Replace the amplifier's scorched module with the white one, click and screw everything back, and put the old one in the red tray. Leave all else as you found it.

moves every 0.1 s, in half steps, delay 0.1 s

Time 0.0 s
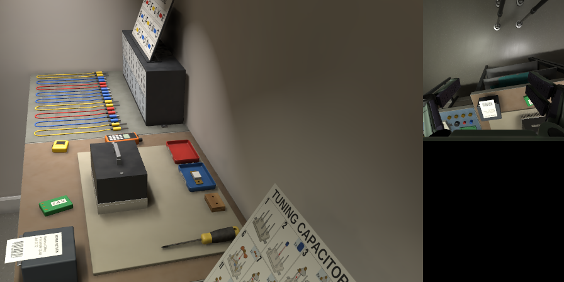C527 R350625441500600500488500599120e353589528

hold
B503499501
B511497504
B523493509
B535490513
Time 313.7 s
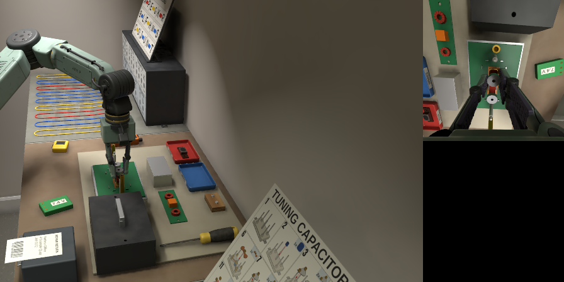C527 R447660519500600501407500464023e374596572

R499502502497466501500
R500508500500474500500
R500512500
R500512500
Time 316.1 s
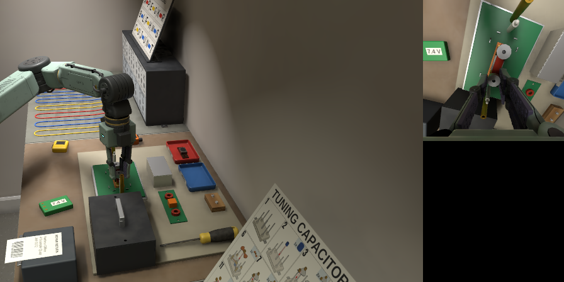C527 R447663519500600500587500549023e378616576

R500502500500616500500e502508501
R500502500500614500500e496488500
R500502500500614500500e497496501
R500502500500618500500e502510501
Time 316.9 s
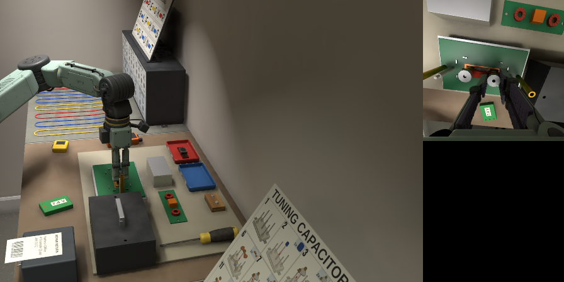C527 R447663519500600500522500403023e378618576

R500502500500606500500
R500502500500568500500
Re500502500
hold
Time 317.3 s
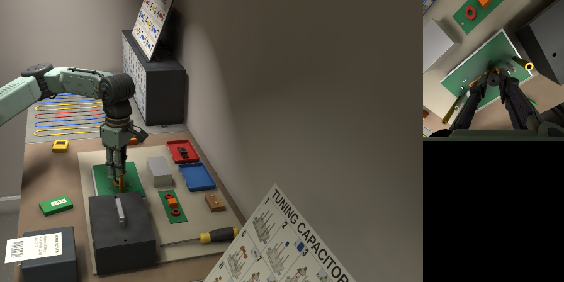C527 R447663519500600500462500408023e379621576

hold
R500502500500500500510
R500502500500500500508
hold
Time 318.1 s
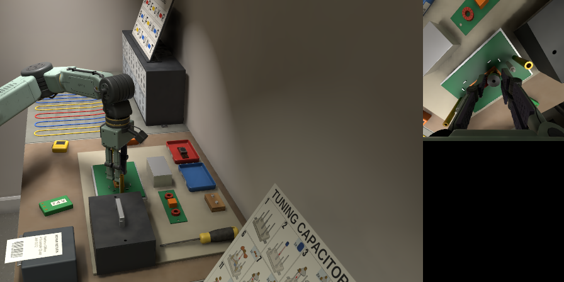C527 R447663519500600500468500405031e379620576

R498498499500390500500
R497498501500384500500e490468498
R500500500500386500500
R500500500500384500500e493466495
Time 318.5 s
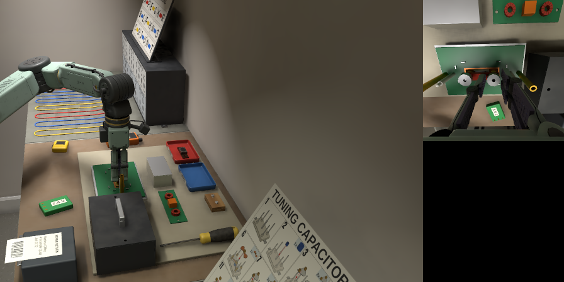C527 R447663520500600500548500412031e377614576

R500500500500382500500
R500500500500386500500e492464494
R500500500500386500500
R500500500500384500500e491460492
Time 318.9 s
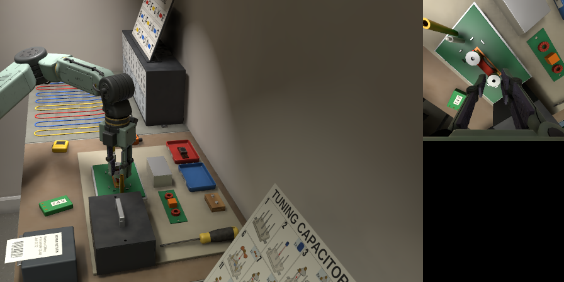C527 R447663519500600500598500481031e375606574

R501500498500386500500
R500500500500382500500e492456488
R500500500500386500500e495482496
R498500499500384500500
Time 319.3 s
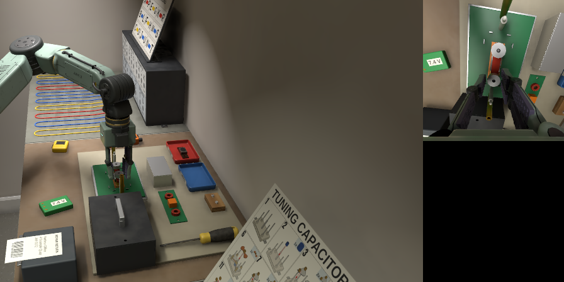C527 R447663519500600500578500563031e374599573

R501500498500386500500e500510504
R500498500500384500500
R502500501500382500500e500500500
R500500500500382500500e502504501
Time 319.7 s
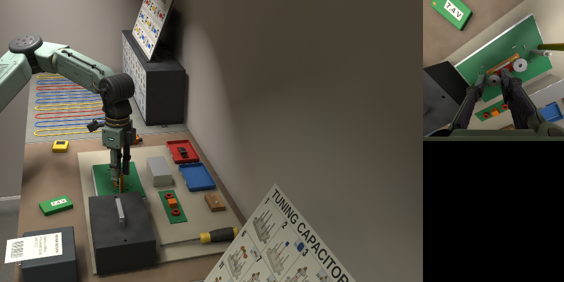C527 R447663519500600500503500600031e374599573

R500500500500384500500
R500500500500384500500e499504502
R500500500500386500500
R502502501500386500500e502506501
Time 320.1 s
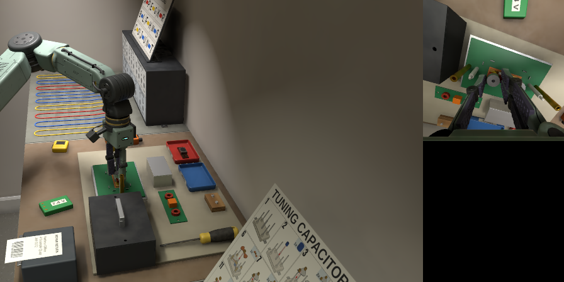C527 R447663519500600500426500567031e374599573

R501500503502384501500
R500500500500384500500e499492497
R500500500500384500500e499502502
R500500500500392500484
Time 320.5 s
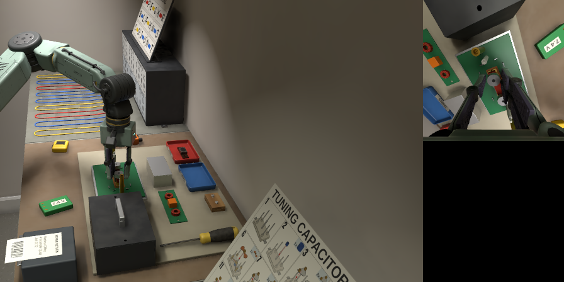C527 R447663519500600500401500487031e374598573

R500500500500432500500
R500500500500476500500
hold
hold
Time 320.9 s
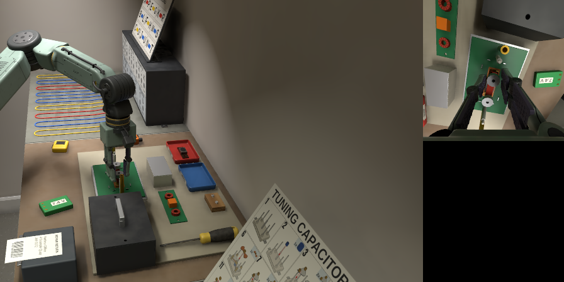C527 R447663519500600500415499448031e374597572

hold
hold
hold
hold
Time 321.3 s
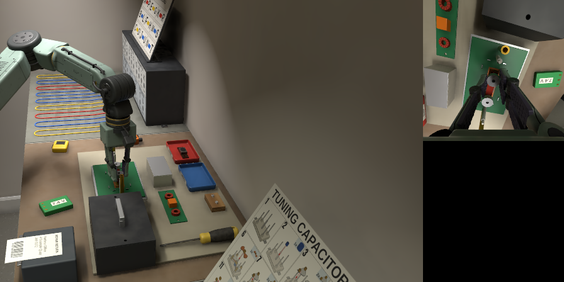C527 R447663519500600500415499448023e374597572

hold
hold
hold
R500498500501508498500
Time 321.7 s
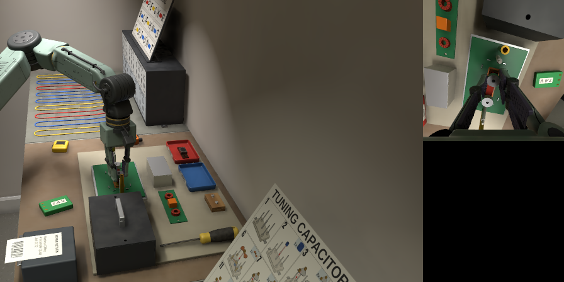C527 R447663519500600500415499448023e374597572

R500498500501548498500
R500498500500592500500
R500498500500610500500e509538510
R500498500500612500500
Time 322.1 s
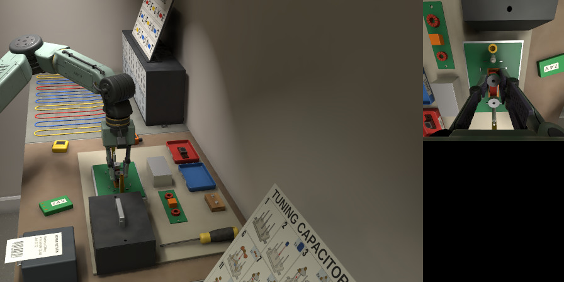C527 R447663519499600500402499482023e375601573

R500500500500616500500e508536508
R500500500500616500500
R500498500500618500500e506534507
R500498500498614499500
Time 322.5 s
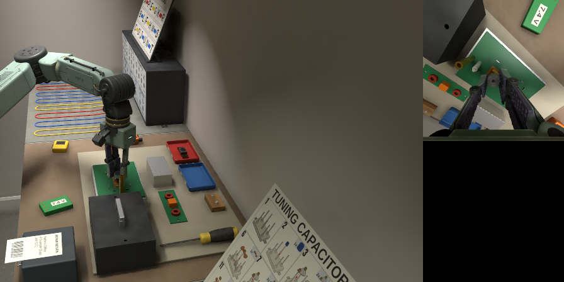C527 R447663519500600500430500571023e377611575

R500498500500614500500e507530503
R498498499500616500500
R498498499498616499500e495502502
R498500499500616500500e496490500
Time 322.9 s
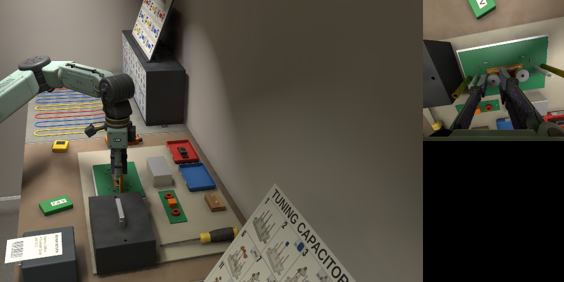C527 R447663519500600500508500600023e378616576

R498500499500614500500e503504499
R498500499499616502500e500500500
R498498499499616502500e498490499
R498498499500616500500
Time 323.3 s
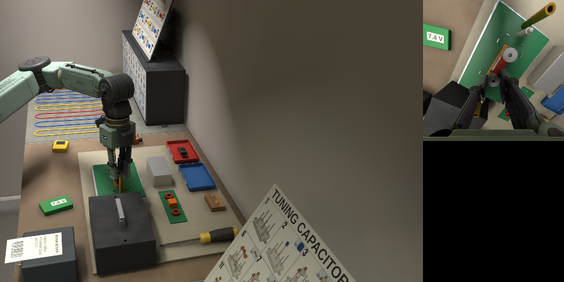C527 R447663519500600500574500567023e378616576

R498498499499618502500e502506501
R498498499499618502500e498488499
R497498501500614500500e497500501
R497498501500616500500e503506499
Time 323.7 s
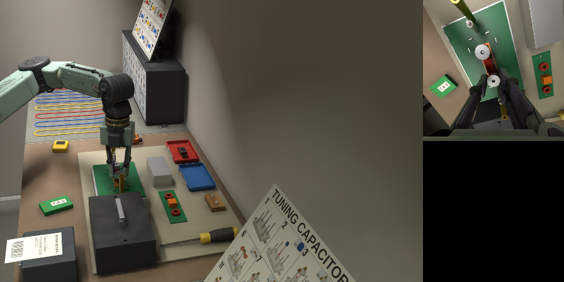C527 R447663519500600500597500475023e377616576

R497498501499616502500e501492498
R499498502500614500500e501496498
R499498502500616500500e502510501
R499498502500616500500e501496498
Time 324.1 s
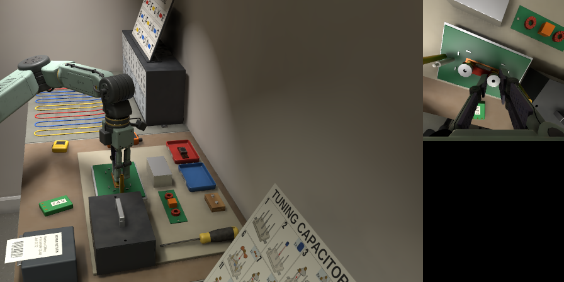C527 R447663519500600500544500410023e378617576

R499498502500616500500e501494498
R499498502500606500500
R499498502500566500500
R499498502500526500500
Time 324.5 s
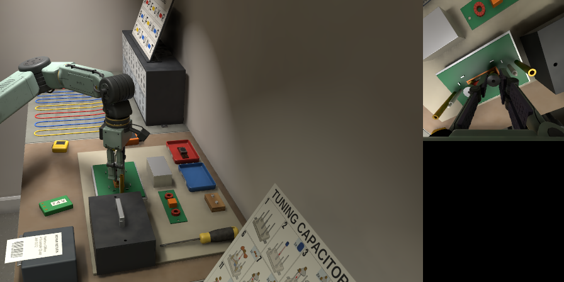C527 R447663519500600500466500406023e378619576

Re498492499
hold
hold
R499498502500498500510
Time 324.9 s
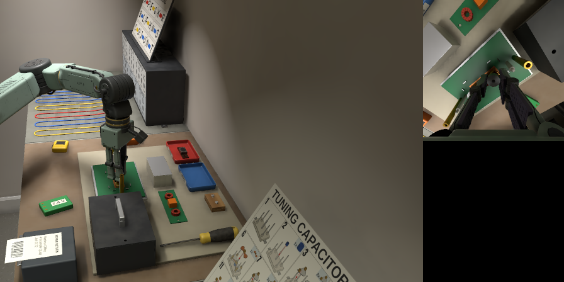C527 R447663519500600500461500408023e378618576

R499498502500498500508
hold
hold
R501502498500492500500
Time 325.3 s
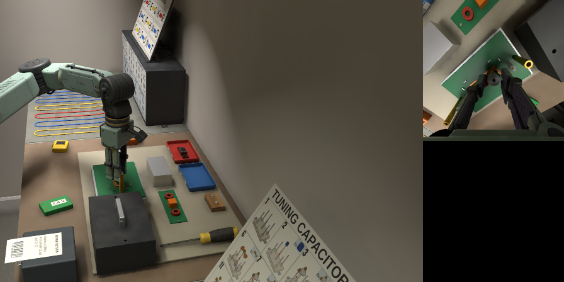C527 R447663520500600500462500408031e378618576

R501502498500452500500
R500500500500408500500e494476498
R499500502500388500500
R498500499500384500500e491464496
